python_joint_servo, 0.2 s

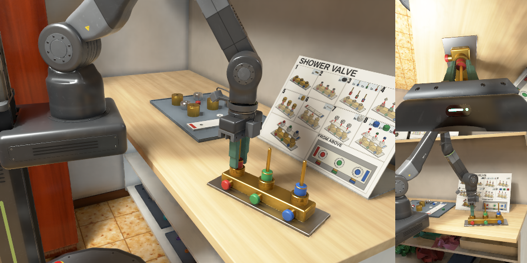R joints 31 51 98 0 31 33, 413 -284 872, 0 0 -100, 90 44 0, 24. Torso joints 539. Base. Camera 53 -951 1258, 33 86 -38, 94 -34 2
arm.servo_j([0.534, 0.888, 1.705, 0.003, 0.547, 0.580])
arm.gripper.move(0.024)
torso.move(0.539)
base.move(0.000, 0.000, 0.000)

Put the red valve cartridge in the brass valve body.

arm.servo_j([0.535, 0.887, 1.707, 0.004, 0.547, 0.577])
arm.gripper.move(0.039)
